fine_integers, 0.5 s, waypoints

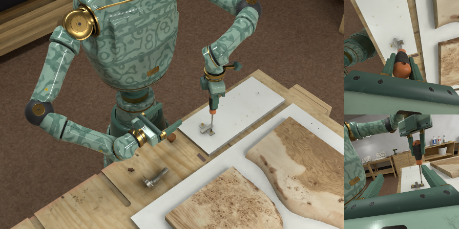R 394 -126 1062, 0 99 10, 100 0 1, 96. L 467 17 1087, 2 1 -100, 87 -49 1, 31. Base. Camera 1263 -820 2274, -52 43 -74, 64 76 -1
39437,-12646,106244,-11291,-11407,-12564,9561,46677,1711,108682,-27133,-15777,-300,3140,0,0,0

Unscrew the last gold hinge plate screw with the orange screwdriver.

39413,-12652,106240,-11290,-11408,-12564,9561,46677,1615,108706,-31456,-511,-361,2208,6,-15,0
